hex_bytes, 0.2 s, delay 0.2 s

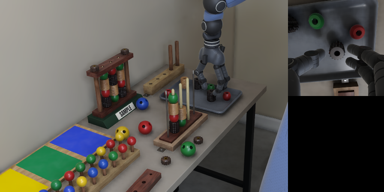R 220 777 1541, -1 100 0, 70 1 -71, 43, tips 0 -33 176, 15 32 178, -15 32 178. Base. Camera 840, -3 46 89, 100 7 0

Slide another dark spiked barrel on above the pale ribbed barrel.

7F57FE82D800800800B82800800800800800800800800800800800800
